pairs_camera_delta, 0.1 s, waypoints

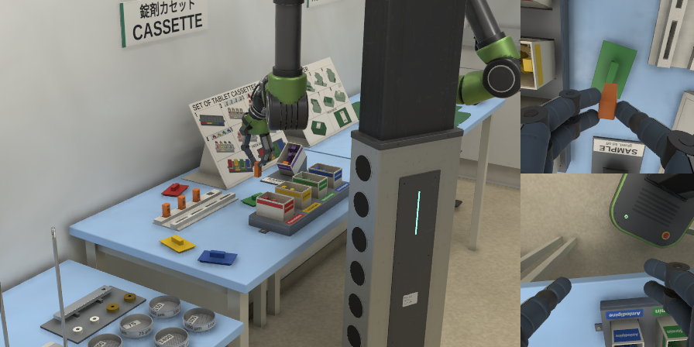R 398 -49 2167, -1 94 34, -55 28 -79, 68, tips 0 -43 145, 12 42 147, -12 42 147. L -7 -39 2197, 6 95 30, -83 -12 54, 12, tips 0 15 145, 12 -14 147, -12 -14 147. Base. Camera 860, 0 -94 -35

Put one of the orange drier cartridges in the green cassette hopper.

R: position x=+0 y=+0 z=+0 rotation rx=+0.2 ry=+0.1 rz=-0.7 grip=-1 thumb thumb_x=+0 thumb_y=+0 thumb_z=+0 index index_x=+0 index_y=+1 index_z=+0 middle middle_x=+0 middle_y=+1 middle_z=+0 | L: position x=+128 y=-9 z=-23 rotation rx=-0.2 ry=+0.1 rz=-0.3 grip=-12 thumb thumb_x=+0 thumb_y=-6 thumb_z=-2 index index_x=+0 index_y=+5 index_z=-2 middle middle_x=+0 middle_y=+6 middle_z=-2 | base forward=+0 left=+1 turn_left=+0.0
